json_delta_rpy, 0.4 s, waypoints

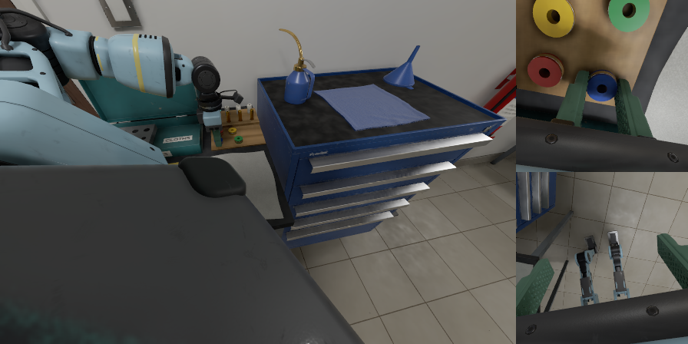R 499 -118 346, 1 0 -100, 0 -100 0, 110. L 343 533 19, 0 0 -100, -42 -91 0, 29. Base. Head 54 49. Camera 177 64 395, 38 54 -75, 81 -58 0

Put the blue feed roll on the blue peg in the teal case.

{"right": {"position": {"x": 0.0, "y": -0.5, "z": -0.9}, "rotation": {"roll": -0.2, "pitch": 0.6, "yaw": 0.0}}, "left": {"position": {"x": 0.0, "y": 0.0, "z": 20.0}, "rotation": {"roll": -0.3, "pitch": -0.4, "yaw": 0.5}, "grip": 0.22}, "base": {"forward": 0.1, "left": -0.2, "turn_left": 0.0}, "head": {"pan": -0.1, "tilt": -0.5}}
